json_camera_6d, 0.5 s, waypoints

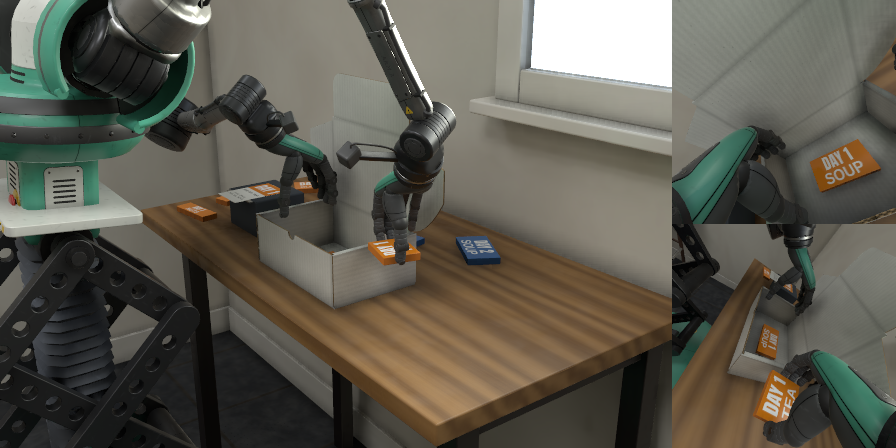R 84 31 1136, 3 94 35, -24 -33 91, 63, tips 16 8 125, 21 86 125, 4 87 126, -13 89 122, -27 83 109. L -49 -36 1331, 5 94 33, -79 24 -57, 84, tips 15 3 125, 21 -96 125, 4 -96 126, -13 -96 122, -27 -95 106. Base. Camera 1298, -2 -94 -33
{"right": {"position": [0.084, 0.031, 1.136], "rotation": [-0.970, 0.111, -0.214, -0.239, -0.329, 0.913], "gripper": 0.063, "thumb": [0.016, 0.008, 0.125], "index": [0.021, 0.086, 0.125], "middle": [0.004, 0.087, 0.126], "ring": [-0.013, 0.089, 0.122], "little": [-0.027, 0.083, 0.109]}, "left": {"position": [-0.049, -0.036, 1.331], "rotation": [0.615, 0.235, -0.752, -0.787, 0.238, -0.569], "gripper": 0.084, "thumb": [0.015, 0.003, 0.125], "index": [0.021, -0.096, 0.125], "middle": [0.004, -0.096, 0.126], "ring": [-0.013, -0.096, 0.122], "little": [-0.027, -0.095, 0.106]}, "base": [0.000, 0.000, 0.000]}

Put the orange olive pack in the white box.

{"right": {"position": [0.023, -0.019, 1.218], "rotation": [-0.941, 0.136, -0.311, -0.338, -0.316, 0.886], "gripper": 0.049, "thumb": [0.016, 0.020, 0.124], "index": [0.021, 0.079, 0.125], "middle": [0.004, 0.084, 0.125], "ring": [-0.012, 0.088, 0.122], "little": [-0.028, 0.084, 0.109]}, "left": {"position": [-0.104, -0.092, 1.429], "rotation": [0.800, 0.171, -0.574, -0.598, 0.291, -0.747], "gripper": 0.084, "thumb": [0.015, 0.003, 0.125], "index": [0.021, -0.096, 0.125], "middle": [0.004, -0.096, 0.126], "ring": [-0.013, -0.096, 0.122], "little": [-0.028, -0.098, 0.105]}, "base": [0.000, 0.000, 0.000]}
